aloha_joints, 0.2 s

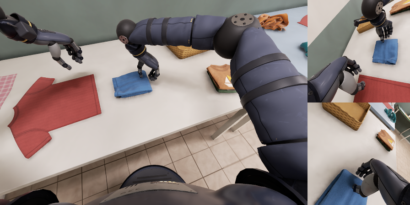R joints 100 3 -105 70 -90 98 -37, 575 -7 46, -4 24 -97, 19 -95 -24, 30, tips 15 24 124, 21 69 126, 4 69 125, -12 69 121, -28 72 110. L joints 99 66 -83 106 94 -67 7, 538 264 162, 0 0 -100, -82 57 0, 30, tips 15 -24 124, 21 -69 125, 4 -69 125, -13 -69 122, -28 -72 109. Torso joints 558. Base. Head -5 55. Camera 122 -6 459, 57 -5 -82, -9 -100 0
[1.725, 1.151, -1.453, 1.845, 1.635, -1.161, 0.116, 0.31, 0.015, -0.024, 0.124, 0.021, -0.069, 0.125, 0.004, -0.069, 0.125, -0.013, -0.069, 0.122, -0.028, -0.072, 0.109, 1.739, 0.055, -1.831, 1.214, -1.569, 1.718, -0.651, 0.31, 0.015, 0.024, 0.124, 0.021, 0.069, 0.126, 0.004, 0.069, 0.125, -0.012, 0.069, 0.121, -0.028, 0.072, 0.110, 0.558, 0.000, 0.000, 0.000, -0.086, 0.959]

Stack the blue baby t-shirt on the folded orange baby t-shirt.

[1.725, 1.151, -1.453, 1.845, 1.635, -1.161, 0.116, 0.32, 0.015, -0.023, 0.124, 0.021, -0.070, 0.125, 0.004, -0.069, 0.125, -0.013, -0.069, 0.122, -0.028, -0.072, 0.109, 1.731, 0.055, -1.835, 1.217, -1.573, 1.711, -0.645, 0.31, 0.015, 0.024, 0.124, 0.021, 0.069, 0.126, 0.004, 0.069, 0.126, -0.012, 0.069, 0.121, -0.028, 0.072, 0.110, 0.558, 0.000, 0.000, -0.001, -0.088, 0.959]
